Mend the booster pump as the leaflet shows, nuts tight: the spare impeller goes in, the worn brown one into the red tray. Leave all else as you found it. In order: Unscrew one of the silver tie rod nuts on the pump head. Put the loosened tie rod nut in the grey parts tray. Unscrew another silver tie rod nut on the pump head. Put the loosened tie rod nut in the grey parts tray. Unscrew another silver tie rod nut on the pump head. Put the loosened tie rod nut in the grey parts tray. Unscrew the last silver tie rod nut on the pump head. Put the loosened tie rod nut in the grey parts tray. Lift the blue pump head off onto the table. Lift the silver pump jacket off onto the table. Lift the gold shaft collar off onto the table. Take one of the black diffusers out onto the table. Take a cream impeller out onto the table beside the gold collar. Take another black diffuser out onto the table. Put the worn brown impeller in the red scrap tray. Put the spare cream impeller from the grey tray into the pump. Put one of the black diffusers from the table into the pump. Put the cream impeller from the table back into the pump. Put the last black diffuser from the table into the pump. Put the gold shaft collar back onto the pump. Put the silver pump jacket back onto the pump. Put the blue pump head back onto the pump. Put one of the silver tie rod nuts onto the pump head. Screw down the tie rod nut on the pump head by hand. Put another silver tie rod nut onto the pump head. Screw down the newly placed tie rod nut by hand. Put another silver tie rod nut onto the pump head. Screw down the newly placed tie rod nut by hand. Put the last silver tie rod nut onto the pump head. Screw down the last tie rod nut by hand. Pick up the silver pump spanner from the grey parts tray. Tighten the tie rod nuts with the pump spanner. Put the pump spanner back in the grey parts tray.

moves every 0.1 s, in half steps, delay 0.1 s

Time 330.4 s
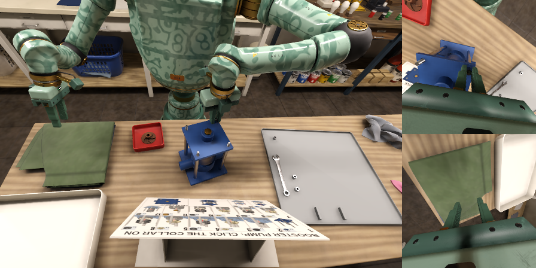C553 R400620342494593465513466407038e384608420 L524616353500600500598500520012e595548362

L498500500500612500500
L498500500502614500500
L498500500502614500500
L496500500502614502500
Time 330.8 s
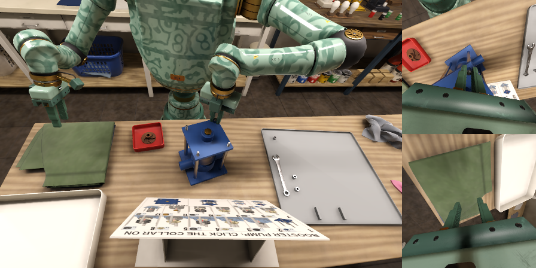C553 R400620342494593465513466407038e384608420 L525616352501600500575499434012e595553363

L496500500500614502500
L496500500500612502500
L496500500500612502500
L494500503502614502500
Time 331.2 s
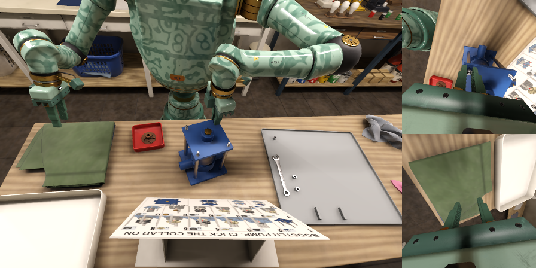C553 R400620342494593465513466407038e384608420 L525616352501600499512499401012e596557364

L494500503502614502500e498528504
L494500503502612502500
L494500503502612502500
L494500503502614502500
